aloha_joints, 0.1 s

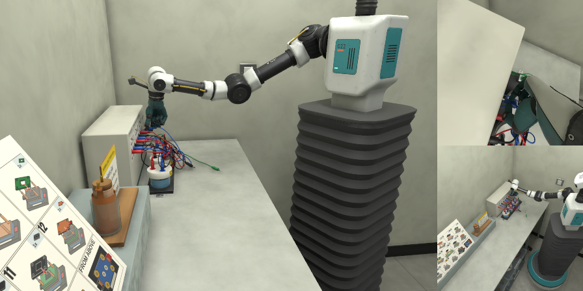R joints 46 31 53 11 -98 115, 536 -548 149, 44 27 -86, -56 -67 -49, 0, tips 20 36 106, 19 56 108, 7 46 61, -10 44 55, -22 43 50. Torso joints 452. Base. Camera 1038 607 512, -56 -76 -33, -80 59 0
[0.809, 0.540, 0.917, 0.193, -1.706, 2.005, 0.00, 0.020, 0.036, 0.106, 0.019, 0.056, 0.108, 0.007, 0.046, 0.061, -0.010, 0.044, 0.055, -0.022, 0.043, 0.050, 0.452, 0.000, 0.000, 0.000]

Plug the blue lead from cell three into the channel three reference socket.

[0.826, 0.538, 0.889, 0.184, -1.695, 1.996, 0.00, 0.021, 0.046, 0.100, 0.021, 0.046, 0.101, 0.007, 0.046, 0.062, -0.010, 0.044, 0.056, -0.021, 0.043, 0.051, 0.452, 0.000, 0.000, 0.000]
